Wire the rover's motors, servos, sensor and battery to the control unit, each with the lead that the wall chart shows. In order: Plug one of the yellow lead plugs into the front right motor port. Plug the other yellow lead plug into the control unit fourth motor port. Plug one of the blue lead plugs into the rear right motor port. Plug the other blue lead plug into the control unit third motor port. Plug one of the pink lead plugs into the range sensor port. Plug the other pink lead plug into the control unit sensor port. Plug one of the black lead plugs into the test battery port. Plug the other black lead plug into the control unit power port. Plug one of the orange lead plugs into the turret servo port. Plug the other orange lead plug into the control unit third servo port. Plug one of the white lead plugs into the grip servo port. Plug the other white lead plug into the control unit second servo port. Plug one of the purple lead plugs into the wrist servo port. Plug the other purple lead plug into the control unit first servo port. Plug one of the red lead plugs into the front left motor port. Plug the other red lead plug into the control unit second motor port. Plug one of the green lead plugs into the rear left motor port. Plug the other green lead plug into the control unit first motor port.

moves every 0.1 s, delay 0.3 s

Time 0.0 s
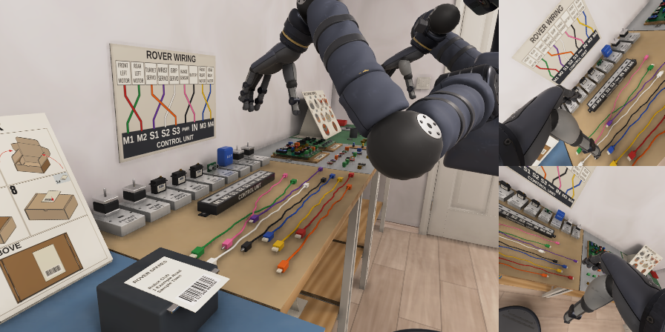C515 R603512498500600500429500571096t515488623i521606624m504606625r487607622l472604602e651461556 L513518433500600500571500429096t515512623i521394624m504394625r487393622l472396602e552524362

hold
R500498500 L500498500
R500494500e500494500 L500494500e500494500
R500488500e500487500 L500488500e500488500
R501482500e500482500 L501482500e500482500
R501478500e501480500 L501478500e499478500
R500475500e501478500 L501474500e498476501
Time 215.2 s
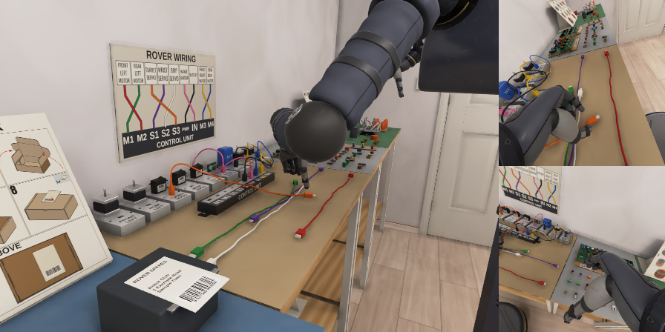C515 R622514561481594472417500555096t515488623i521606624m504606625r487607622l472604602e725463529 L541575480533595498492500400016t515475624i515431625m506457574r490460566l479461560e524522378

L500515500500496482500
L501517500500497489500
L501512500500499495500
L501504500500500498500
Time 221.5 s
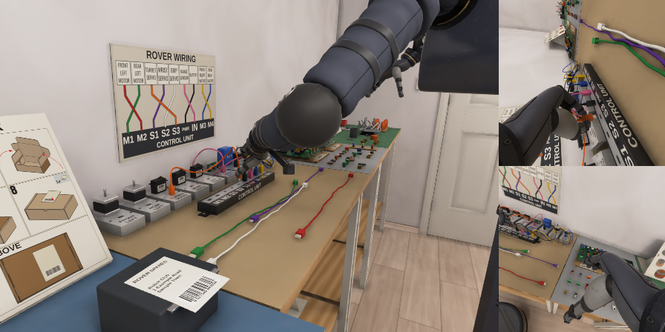C515 R622514561481594472417500555096t515488623i521606624m504606625r487607622l472604602e725463529 L494569487438570537454506411003t516467624i516443626m506455564r490457557l478458551e521516373

hold
L500503500500500502500
L500506499499500504500
L500507499
L500505500
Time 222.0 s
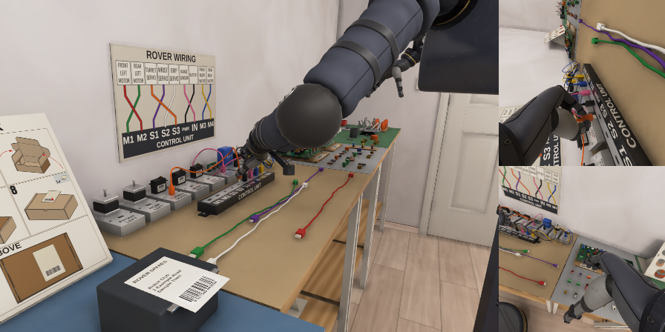C515 R622514561481594472417500555096t515488623i521606624m504606625r487607622l472604602e725463529 L494570487438570537454506411003t517467624i516443626m506455564r490458557l478459552e521516373

L500504500501500500500
L500503499
L499503499502500499500
L499504499i501508498m500500501
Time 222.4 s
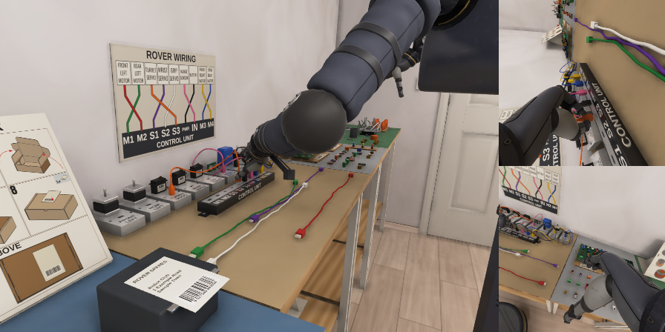C515 R622514561481594472417500555096t515488623i521606624m504606625r487607622l472604602e725463529 L494572487436568536454504411003t517467624i516443626m506455564r490458557l478459552e523518373

Lt501492498i501509497
Lt502491498i502511496m500500499r500499499l500499499
Lt501493499i501509497
Lt502491498i502510497
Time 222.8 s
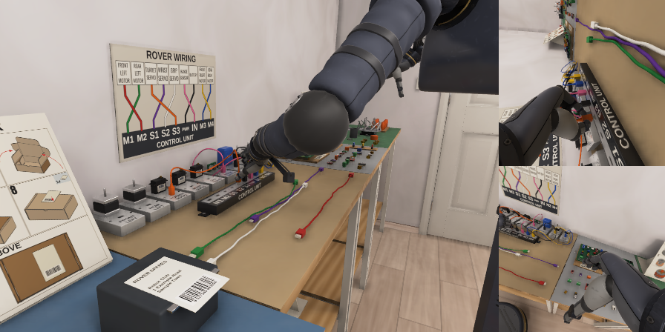C515 R623514561481594472417500555096t515488623i521606624m504606625r487607622l472604602e725463529 L494573487436567538454507411003t516467624i516443626m506455564r490458557l478459552e523518373

Lt502488496i502511496m500500499
Lt502487496i502512495r500500499
Lt502486496i502514495
Lt503479492i504521490m500500501r500500501
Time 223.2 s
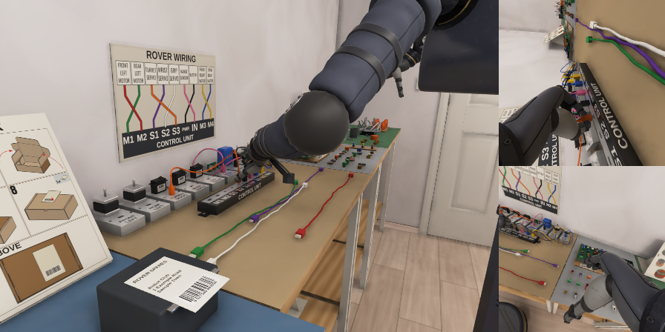C515 R623514561481594472417500555096t515488623i521606624m504606625r487607622l472604602e725463529 L494573487436567538454506411003t516467624i516444626m506455563r490457556l478458551e523518373

L500503500t505468485i507532482r500500501
L500505500499499500500t505466484i507533481
L499506499498498500500i507533481m500500499r500500499
L499507499498498500500
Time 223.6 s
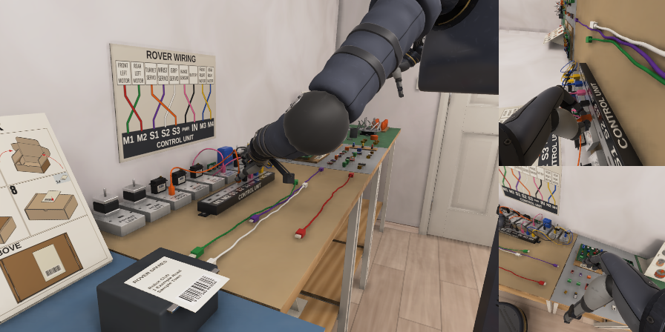C515 R622514561481594472417500555096t515488623i521606624m504606625r487607622l472604602e725463529 L494573487437567538454506411001t516466624i516444625m506455563r490457557l478458551e523518373

L498509499498498501500
L498510499
L498510498498498500500
L497510498
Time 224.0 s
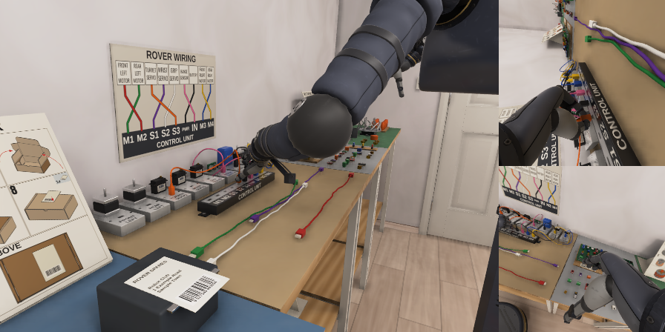C515 R623514561481594472417500555096t515488623i521606624m504606625r487607622l472604602e725463529 L495574487435567536456505411001t515465624i516444625m507455563r490457556l478458551e525521373

L497510498
hold
hold
L497509497t509467484
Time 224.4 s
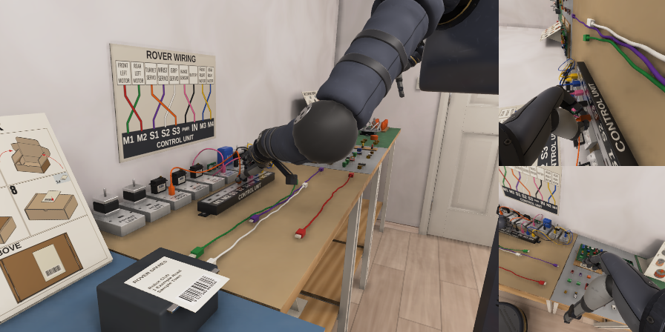C515 R623514561481594472417499555096t515488623i521606624m504606625r487607622l472604602e725463529 L495574487434567534457504410000t514465623i516444625m507455563r490457556l478458551e527522374

L497510497
L496511496499499499500
L496512496500498498500
L497511496
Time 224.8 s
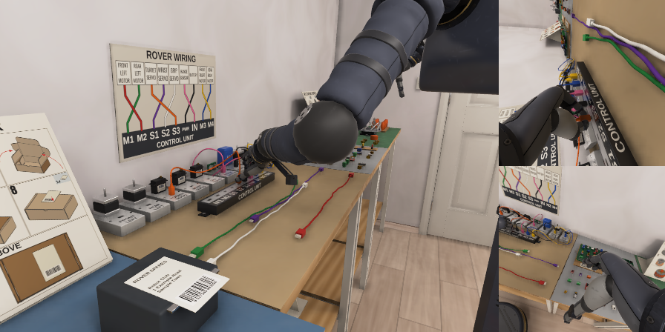C515 R623514561481594472417500555096t515488623i521606624m504606625r487607622l472604602e725463529 L495575487434567534457504410000t513465623i516444625m507455563r490457556l478458551e527522374

L497511496500499499500t509467484
hold
hold
L496512496499498498500
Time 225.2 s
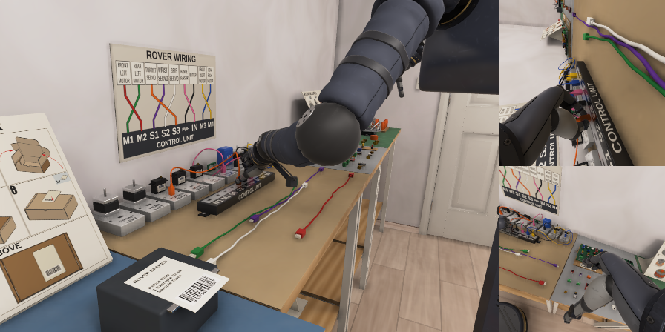C515 R623514561481594472417500555096t515488623i521606624m504606625r487607622l472604602e725463529 L495576487434567535458506409000t513465623i516444625m507455563r490457556l478458551e528523374

L496514496t511468484
L496515496495498501500t506468484i507534480
L497514497491499502500
L496513497495499500500
